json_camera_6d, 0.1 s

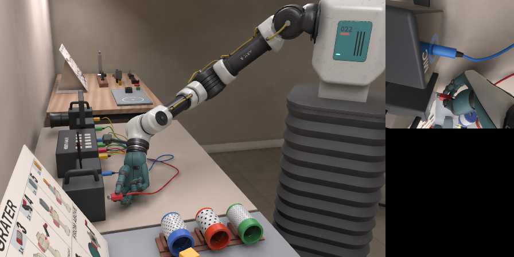R -191 173 906, -16 39 -91, 11 92 38, 6, tips 15 34 125, 25 55 126, 7 57 125, -10 43 56, -22 41 51. Base. Camera 503, 4 -95 -32
{"arm": {"position": [-0.191, 0.173, 0.906], "rotation": [-0.981, 0.037, 0.190, 0.108, 0.919, 0.380], "gripper": 0.006, "thumb": [0.015, 0.034, 0.125], "index": [0.025, 0.055, 0.126], "middle": [0.007, 0.057, 0.125], "ring": [-0.010, 0.043, 0.056], "little": [-0.022, 0.041, 0.051]}, "base": [0.000, 0.000, 0.000]}

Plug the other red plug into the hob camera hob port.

{"arm": {"position": [-0.191, 0.172, 0.907], "rotation": [-0.981, 0.036, 0.190, 0.107, 0.919, 0.380], "gripper": 0.000, "thumb": [0.020, 0.053, 0.118], "index": [0.022, 0.044, 0.122], "middle": [0.006, 0.049, 0.121], "ring": [-0.010, 0.043, 0.056], "little": [-0.021, 0.041, 0.051]}, "base": [0.000, 0.000, 0.000]}
